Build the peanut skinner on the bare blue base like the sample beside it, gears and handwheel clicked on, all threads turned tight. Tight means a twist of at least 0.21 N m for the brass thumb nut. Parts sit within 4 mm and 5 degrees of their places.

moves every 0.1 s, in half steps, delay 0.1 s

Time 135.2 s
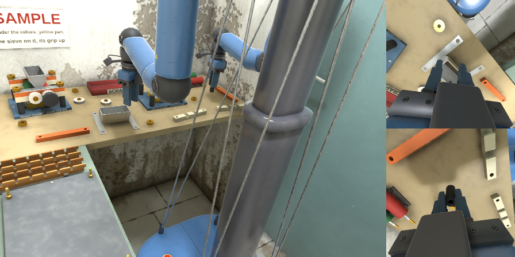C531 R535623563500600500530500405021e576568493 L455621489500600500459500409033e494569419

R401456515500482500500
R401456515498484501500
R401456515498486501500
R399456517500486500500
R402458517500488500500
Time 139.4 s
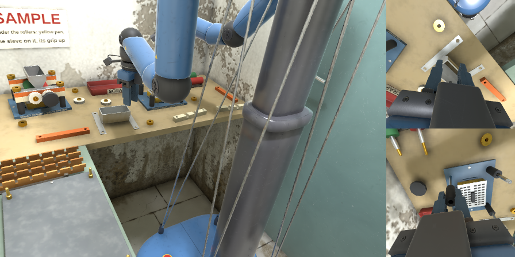C531 R485614571500600500552500415021e544553517 L455621489500600500459500409033e494569419

R498550501
R500550500
R502550499
R502546499
R500538500
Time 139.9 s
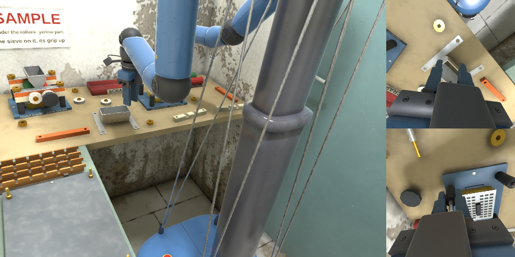C531 R485628571500600500552500415021e543551518 L455621489500600500459500409033e494569419

R500520500
hold
hold
R500500500500500500514
hold
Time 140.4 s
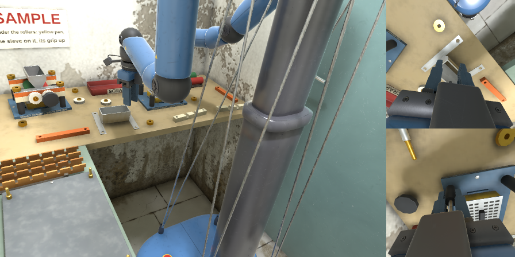C531 R486633571500600500552500415021e542550519 L455621489500600500459500409033e494569419

hold
hold
hold
hold
R499468498
R500436497500502500506
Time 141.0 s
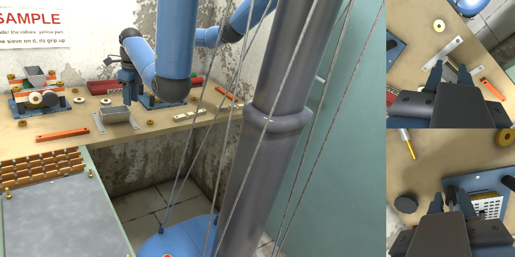C531 R485633571500600500552500415035e541550519 L455621489500600500459500409033e494569419

R502414496
R502400493499504498500
R503398485
R505408471
R511434451500498500500
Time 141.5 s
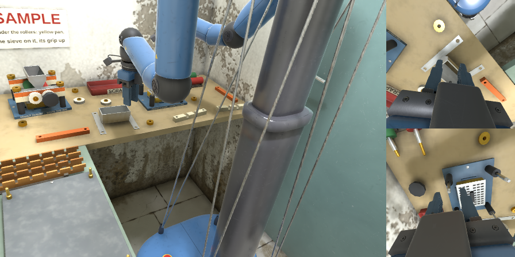C531 R486610569500600500550500413041e545553515 L455621489500600500459500409033e494569419

R517462434500496500500
R526490415499494498500
R533510404499494498500
R540528404499494498500
R542538407499492498500
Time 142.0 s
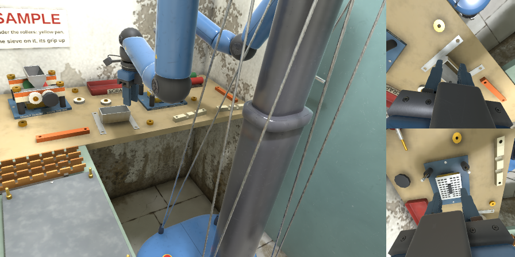C531 R491601550500600500553501415041e554562503 L455621489500600500459500409033e494569419

R543548414
R545556420500494500500
R547562426498494501500
R547566434498494501500
R547572439499494498500
